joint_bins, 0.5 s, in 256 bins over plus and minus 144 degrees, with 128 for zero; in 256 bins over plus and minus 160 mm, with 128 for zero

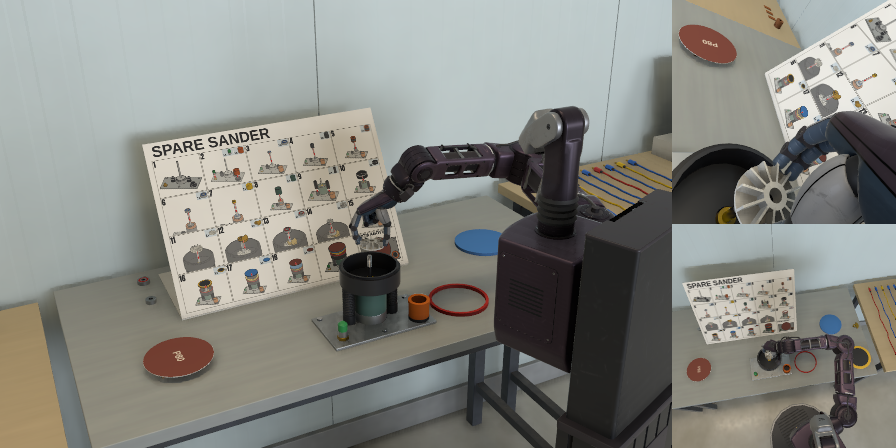R joints 97 39 -85 109 77 -66 46, 509 -27 200, -4 10 -99, 87 49 1, 45, tips 12 8 105, 19 66 105, 5 65 105, -8 35 47, -18 35 43. Torso joints 612. Base. Camera -564 1095 952, 66 -63 -42, -70 -71 -4

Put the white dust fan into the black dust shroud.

129 129 127 128 129 129 127 94 128 128 128 128 128 128 128 128 128 128 128 128 128 128 128 127 128 128 128
